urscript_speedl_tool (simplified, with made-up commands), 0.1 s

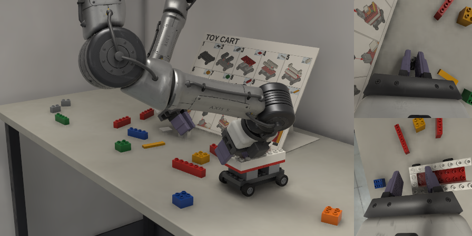R 125 400 1056, -36 74 57, 84 0 54, 52. L 28 457 1399, 55 74 -39, -58 0 -81, 14. Base. Camera 488, 0 29 96, 100 0 0

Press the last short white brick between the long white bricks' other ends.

right: speedl(in_tool([0.031, -0.008, -0.026, 0.06, 0.02, -0.07]), a=5)
right: rq_move(113)
left: speedl(in_tool([0.027, -0.001, -0.028, 0.00, 0.00, 0.00]), a=5)
left: rq_move(255)
set_base([0.000, 0.000, 0.00])
